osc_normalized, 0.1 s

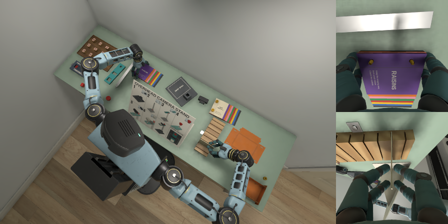R 353 -312 867, -11 70 -71, -99 -11 4, 6, tips 19 -11 131, 19 11 131, -19 11 131, -19 -11 131. L 503 410 773, -2 1 -100, 100 9 -2, 112, tips 18 67 130, 19 -69 129, -19 -69 129, -19 69 130. Base. Camera 96 -219 2009, 22 20 -95, 64 -77 -2

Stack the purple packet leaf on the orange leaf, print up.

[0.000, 0.000, 0.000, 0.000, 0.000, 0.000, 1.00, 0.000, 0.016, 0.000, 0.000, -0.019, 0.000, 0.000, -0.015, 0.000, 0.000, 0.019, 0.000, 0.000, 0.000, 0.000, 0.000, 0.000, 0.000, -1.00, -0.001, 0.014, -0.007, 0.000, -0.016, -0.007, 0.000, -0.015, -0.007, 0.000, 0.015, -0.005, 0.000, 0.000, 0.000]
